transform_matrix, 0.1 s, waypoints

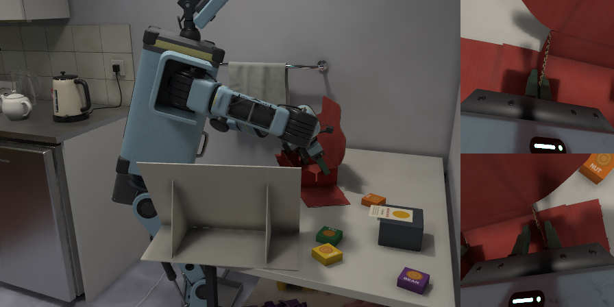R 523 -83 69, 49 -4 -87, -6 -100 1, 30. L 523 146 22, 55 -2 -84, -4 -100 -1, 2. Base. Camera -4 -1497 641, 12 94 -32, 99 -14 -3
right matrix: 0.871 -0.064 0.487 0.523 -0.049 -0.998 -0.044 -0.083 0.489 0.014 -0.872 0.069; gripper: 0.030
left matrix: 0.836 -0.045 0.547 0.523 -0.041 -0.999 -0.019 0.146 0.548 -0.006 -0.837 0.022; gripper: 0.002
base: 0.000 0.000 0.000

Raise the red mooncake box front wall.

right matrix: 0.891 -0.028 0.453 0.518 -0.058 -0.997 0.053 -0.091 0.450 -0.073 -0.890 0.108; gripper: 0.023
left matrix: 0.826 -0.043 0.562 0.534 -0.044 -0.999 -0.011 0.165 0.562 -0.016 -0.827 0.020; gripper: 0.000
